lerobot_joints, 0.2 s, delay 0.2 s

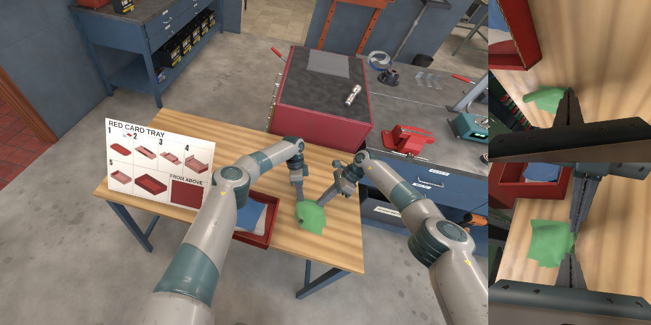R joints 77 7 -95 32 -67 83 -70, 728 -64 823, -28 32 -91, 96 6 -27, 3. L joints 74 8 -86 39 106 -79 -58, 725 19 821, -23 -40 -89, 96 6 -27, 2. Torso joints 732. Base. Camera 168 178 1650, 62 12 -78, 29 -95 8
{"right_j1.pos": 76.9, "right_j2.pos": 6.8, "right_j3.pos": -95.2, "right_j4.pos": 31.8, "right_j5.pos": -67.0, "right_j6.pos": 82.8, "right_j7.pos": -69.9, "right_grip.pos": 2, "left_j1.pos": 73.6, "left_j2.pos": 8.1, "left_j3.pos": -86.1, "left_j4.pos": 39.0, "left_j5.pos": 106.4, "left_j6.pos": -78.6, "left_j7.pos": -57.6, "left_grip.pos": 1, "t1.pos": 731.7, "forward.pos": 0.0, "left.pos": 0.0, "turn_left.pos": 0.0}

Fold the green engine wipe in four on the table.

{"right_j1.pos": 79.4, "right_j2.pos": 11.3, "right_j3.pos": -95.4, "right_j4.pos": 42.3, "right_j5.pos": -68.3, "right_j6.pos": 79.9, "right_j7.pos": -64.4, "right_grip.pos": 0, "left_j1.pos": 75.4, "left_j2.pos": 11.3, "left_j3.pos": -86.0, "left_j4.pos": 47.0, "left_j5.pos": 104.9, "left_j6.pos": -77.1, "left_j7.pos": -53.0, "left_grip.pos": 0, "t1.pos": 731.6, "forward.pos": 0.0, "left.pos": 0.0, "turn_left.pos": 0.0}
